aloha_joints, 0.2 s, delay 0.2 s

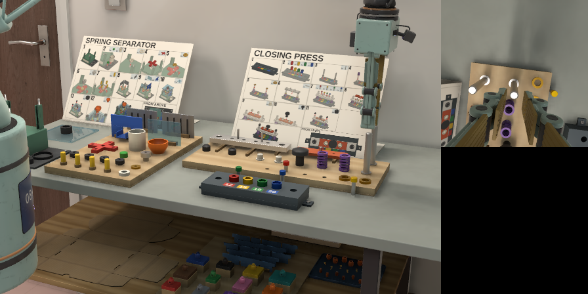R joints -6 50 77 0 53 38, 949 96 168, -1 0 -100, -52 -85 1, 28. Torso joints 152. Base. Camera 387 -1381 579, 12 94 -30, 99 -13 0
[-0.106, 0.880, 1.352, -0.003, 0.922, 0.657, 0.16, 0.152, 0.000, 0.000, 0.000]

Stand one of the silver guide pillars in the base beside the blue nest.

[-0.104, 0.877, 1.366, 0.000, 0.896, 0.654, 0.16, 0.152, 0.000, 0.000, 0.000]
